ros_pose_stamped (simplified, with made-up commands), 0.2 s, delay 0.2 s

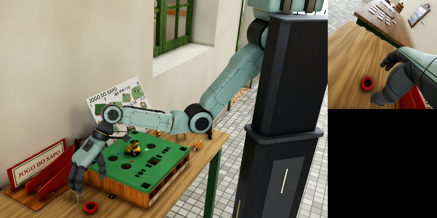R 19 678 122, 1 0 -100, -52 86 -1, 83, tips 19 5 149, 31 108 150, 8 107 150, -13 49 80. Base. Camera -943 705 857, 87 -27 -42, -28 -96 4
pose: {position: {x: 0.0188, y: 0.6778, z: 0.1218}, orientation: {x: -0.269, y: 0.963, z: -0.003, w: 0.004}}
gripper: {position: 0.0832}
thumb: {thumb_x: 0.0194, thumb_y: 0.0052, thumb_z: 0.1488}
index: {index_x: 0.0306, index_y: 0.1077, index_z: 0.1497}
middle: {middle_x: 0.0081, middle_y: 0.1073, middle_z: 0.1500}
ring: {ring_x: -0.0133, ring_y: 0.0488, ring_z: 0.0796}
base: {forward: 0.0000, left: 0.0000, turn_left: 0.000}

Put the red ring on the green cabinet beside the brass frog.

pose: {position: {x: 0.0167, y: 0.6780, z: 0.0839}, orientation: {x: -0.364, y: 0.931, z: 0.004, w: 0.002}}
gripper: {position: 0.0834}
thumb: {thumb_x: 0.0195, thumb_y: 0.0054, thumb_z: 0.1488}
index: {index_x: 0.0306, index_y: 0.1076, index_z: 0.1497}
middle: {middle_x: 0.0081, middle_y: 0.1071, middle_z: 0.1499}
ring: {ring_x: -0.0134, ring_y: 0.0488, ring_z: 0.0797}
base: {forward: 0.0000, left: 0.0000, turn_left: -0.001}
